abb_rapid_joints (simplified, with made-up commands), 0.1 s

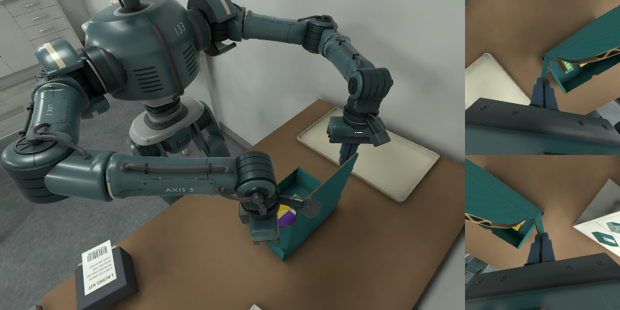R joints 96 19 -105 74 99 -72 6, 557 -68 963, 7 10 -99, 73 -68 -1, 2. L joints 79 39 -77 80 82 -87 -8, 558 213 965, 8 -11 -99, -74 -68 1, 2. Torso joints 422. Base. Camera 703 -227 1459, -56 37 -74, 64 76 -11
T_ROB_R: MoveAbsJ [96.0,19.1,-105.1,73.7,99.3,-72.0,5.8], v10, fine, tool0;
T_ROB_R: g_MoveTo 2.2;
T_ROB_L: MoveAbsJ [78.6,39.3,-76.8,80.3,82.1,-86.9,-7.7], v10, fine, tool0;
T_ROB_L: g_MoveTo 1.9;
Set_torso [422.4];
Set_base [0.0,0.0,0.0];

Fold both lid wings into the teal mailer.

T_ROB_R: MoveAbsJ [98.0,18.1,-107.5,76.0,99.3,-71.1,21.8], v100, fine, tool0;
T_ROB_R: g_MoveTo 0.0;
T_ROB_L: MoveAbsJ [78.4,39.9,-76.8,84.0,80.2,-87.2,8.5], v150, fine, tool0;
T_ROB_L: g_MoveTo 0.3;
Set_torso [420.3];
Set_base [-0.2,-0.1,0.0];
